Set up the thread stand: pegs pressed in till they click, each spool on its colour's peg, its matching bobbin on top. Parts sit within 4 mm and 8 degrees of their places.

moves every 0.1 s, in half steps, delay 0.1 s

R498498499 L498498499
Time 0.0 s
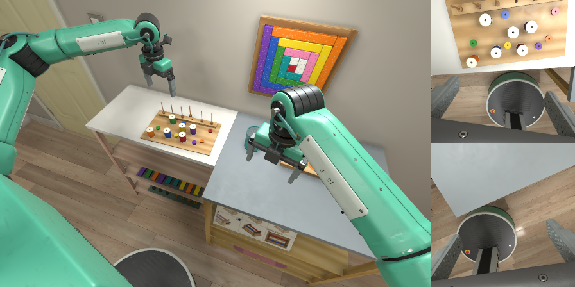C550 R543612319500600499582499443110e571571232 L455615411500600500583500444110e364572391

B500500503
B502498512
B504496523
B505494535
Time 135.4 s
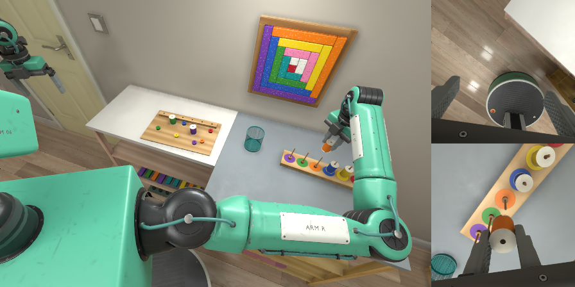C550 R616643364499600500540500408030e591611278 L348615404500600500599500517110e296572327

hold
R497496498501500498500
hold
R498500496
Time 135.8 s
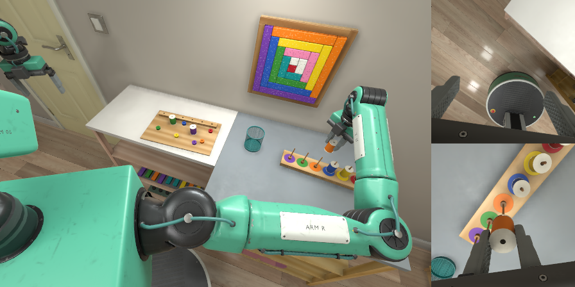C550 R617643364500600500540500408030e591611277 L348615404500600500599500517110e296572327

R495518497e499510502
R492538498
R495546497
R498546496
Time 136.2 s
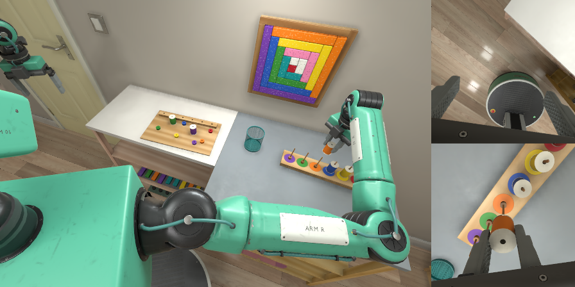C550 R617647364500600500540500408030e591613277 L348615404500600500599500517110e296572327

R499534497
R498522499
R497524498
R498534496e500504500
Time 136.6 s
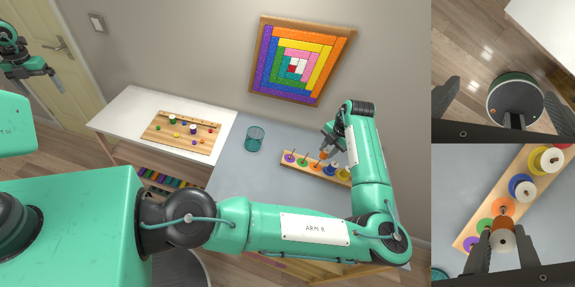C550 R617656363500600500540500408030e591613275 L348615404500600500599500517110e296572327

R499550497e499510502
R499560497
R499548497
R499528497
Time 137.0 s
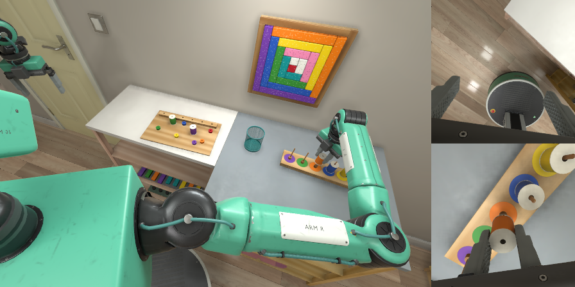C550 R617666363500600500540500408030e591614274 L348615404500600500599500517110e296572327

R498512499
R498506499500500500518
hold
hold
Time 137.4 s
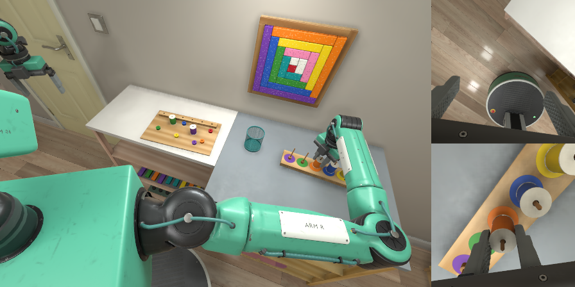C550 R617671363500600500540500408039e591613274 L348615404500600500599500517110e296572327

hold
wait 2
R498466496
R494436499e501498503
R477422508e501498510
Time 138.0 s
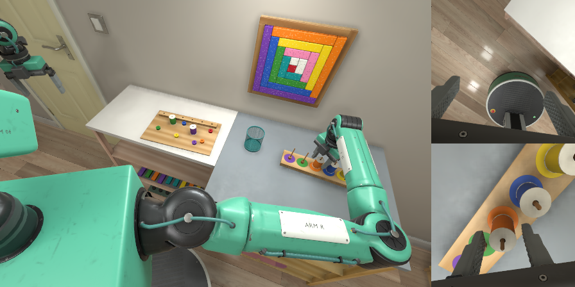C550 R617669363500600500540500408048e591613274 L348615404500600500599500517110e296572327

R455424518e502494520
R429448528e503490527
R408478535500500500503e503488527
R398494541e503486534
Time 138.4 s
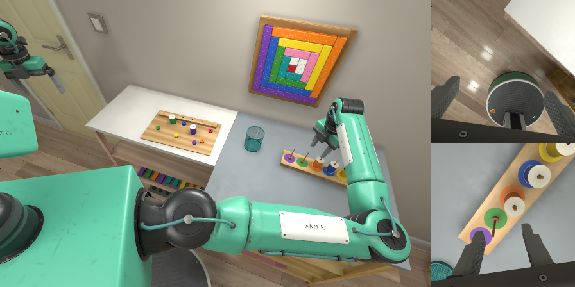C550 R608655367500600500540500408048e591613277 L348615404500600500599500517110e296572327

R398498541e503484543
R398498541
R397498540
R397498540
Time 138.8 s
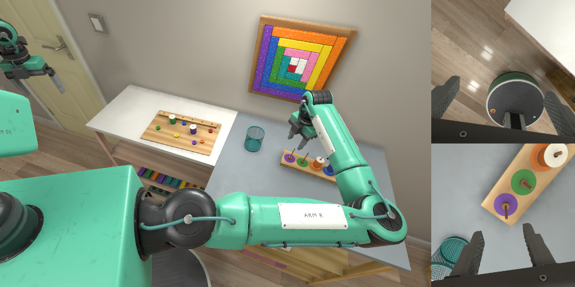C550 R587654377501600500540500408051e592609285 L348615404500600500599500517110e296572327

R397498540
R398498541501500503500
R398498541
R398496541
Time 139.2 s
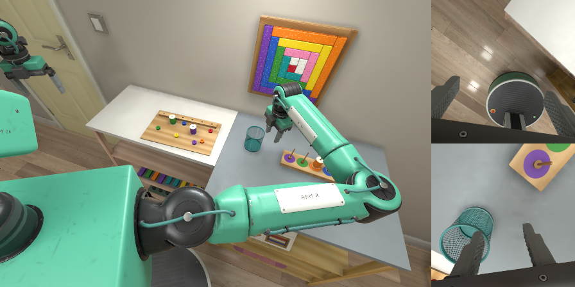C550 R563654388500600500540500408051e591601301 L348615404500600500599500517110e296572327

R398496541
R398498541
R398498541e467462590
R398498541e462460591
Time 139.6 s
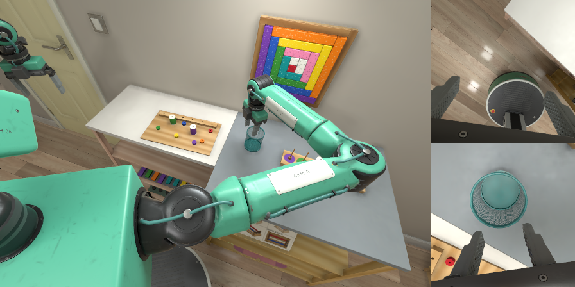C550 R544654396500600500540500408051e587596314 L348615404500600500599500517110e296572327

R398494541500502500500e458464589
R399498539e451470590
R399498539e446474587
R398498541e440476585
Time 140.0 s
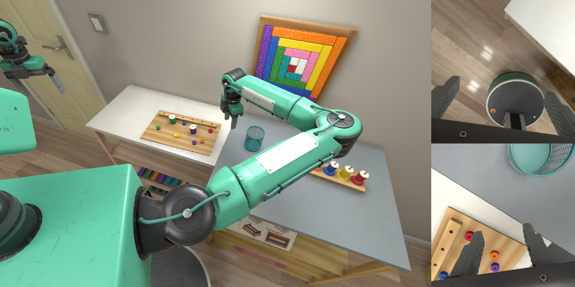C550 R522654406501600500539499408051e579589333 L348615404500600500599500517110e296572327

R398496541e433478584
R398498541e428480581
R398498541501500503500e423484578
R398496541
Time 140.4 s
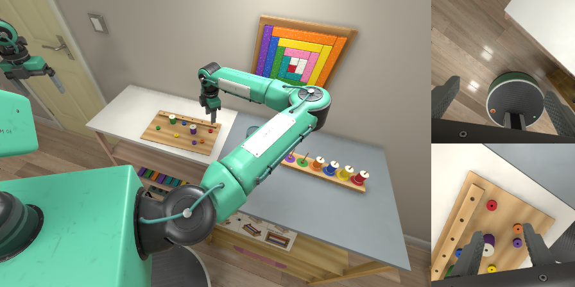C550 R501654415501600500539499408051e565584350 L348615404500600500599500517110e296572327

R401498540
R401498540
R400498542
R400500542
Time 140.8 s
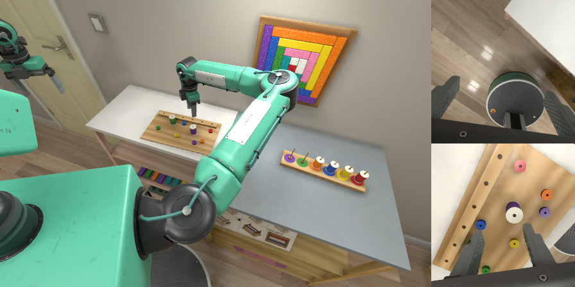C550 R476654426500600500539500408051e543582368 L348615404500600500599500517110e296572327

R402508538
R418534531e413518543
R438560524e428528533
R466564515
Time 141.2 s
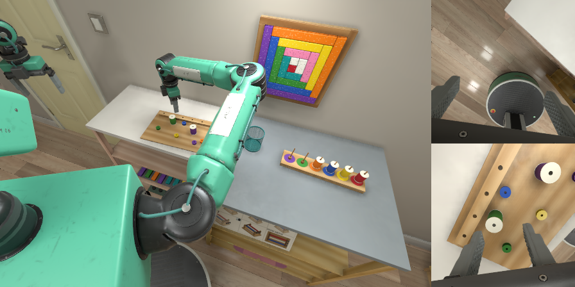C550 R459658433500600499539499408051e529584376 L347615404500600500599500517110e296572327

R488554505
R501530498
hold
hold
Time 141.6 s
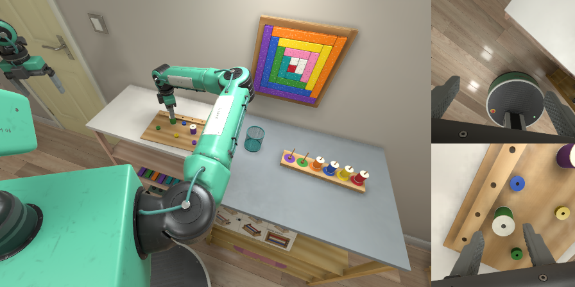C550 R454669436500600500539500408051e523589378 L347615404500600500599500517110e296572327

R501498498
hold
hold
hold
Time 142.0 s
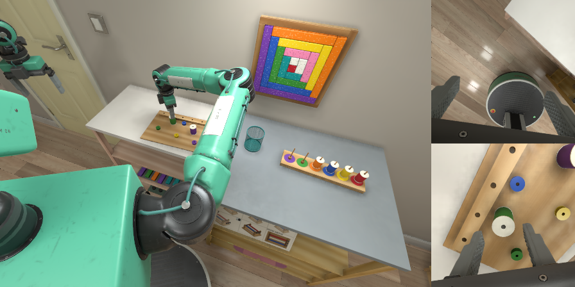C550 R454669436500600500539500408051e523589378 L347615404500600500599500517110e296572327

R504500498
hold
hold
hold
R501512498
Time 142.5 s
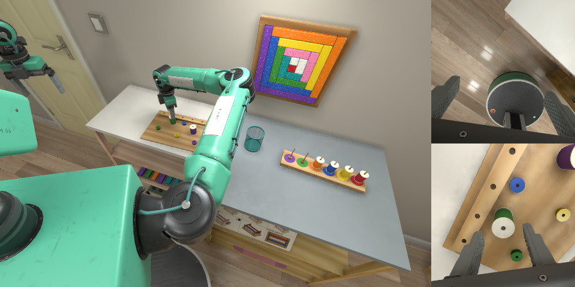C550 R454669436500600500539500408051e524589378 L347615404500600500599500517110e296572327

R501528498
R501536498
R501532498
R501520498
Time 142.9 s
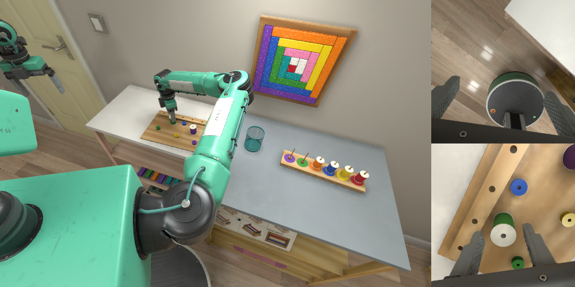C550 R454675436500600500539500408051e523592379 L347615404500600500599500517110e296572327

R499510497
R499502497
hold
R501498498500500500476
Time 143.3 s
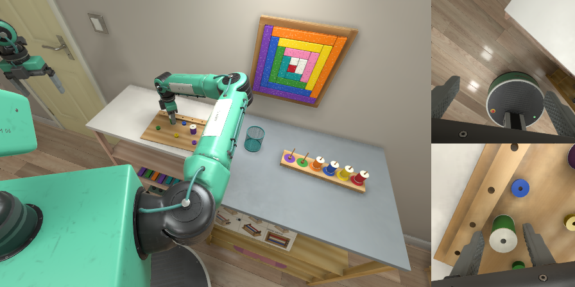C550 R454678436500600500539500408051e523594379 L347615404500600500599500517110e296572327

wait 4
R501498498500500500495
hold
hold
R504466498500500500507
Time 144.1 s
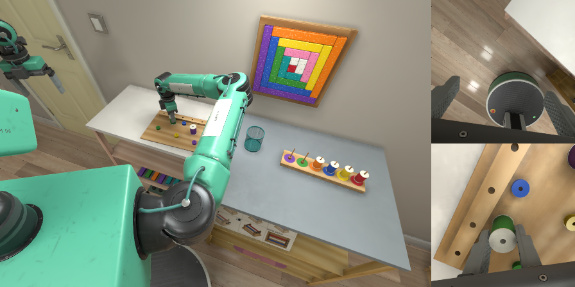C550 R454678436500600500539500408031e522594379 L347615404500600500599500517110e296572327

R507432495
R517406491
R530398485e528448484
R550402478
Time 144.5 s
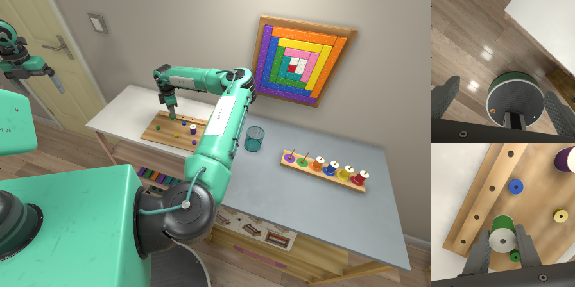C550 R456666435500600500539500408031e526588378 L347615404500600500599500517110e296572327

R566416469
R584438463
R596458458
R602476455
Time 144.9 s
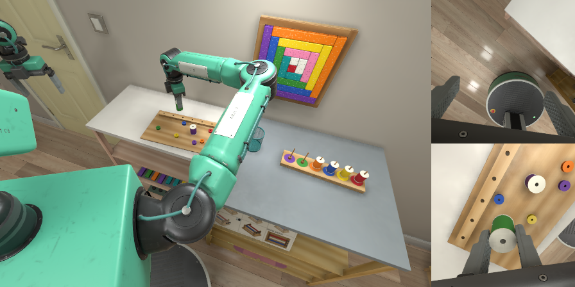C550 R469648429500600500539500408031e540579370 L347615404500600500599500517110e296572327

R605488454
R605496454e577504438
R605496454
R603494453
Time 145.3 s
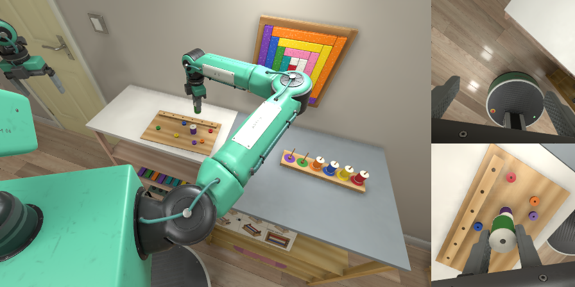C550 R491645420500600500539500408031e559580356 L348615404500600500599500517110e296572327

R603496453
R603496453
R603496453501500498500
R603496453
